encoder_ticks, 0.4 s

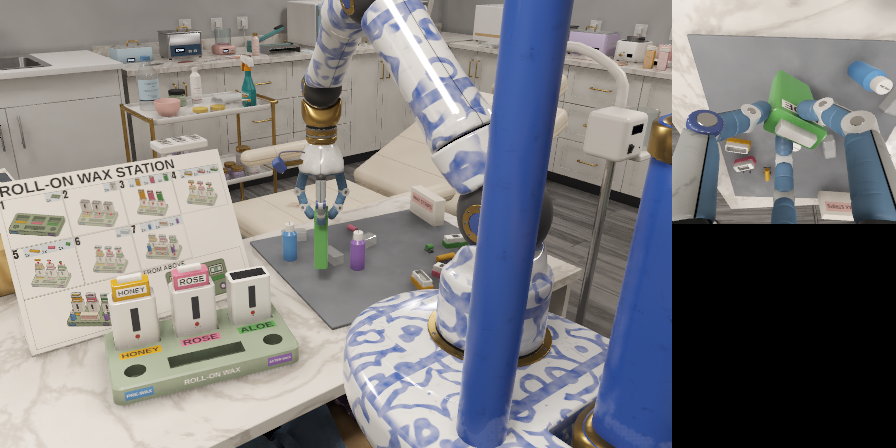R joints -8 38 -23 95 18 52 14, 549 -74 161, -1 1 -100, 80 -59 -1, 28, tips 0 -22 146, 19 11 146, -18 11 146. Torso joints 584. Base. Camera -368 572 622, 74 -55 -39, -59 -81 1
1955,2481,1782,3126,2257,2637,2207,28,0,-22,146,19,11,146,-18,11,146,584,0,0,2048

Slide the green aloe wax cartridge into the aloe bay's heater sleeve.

1825,2340,1717,3293,2232,2611,2414,13,0,-11,142,4,3,139,-4,2,139,584,0,0,2048
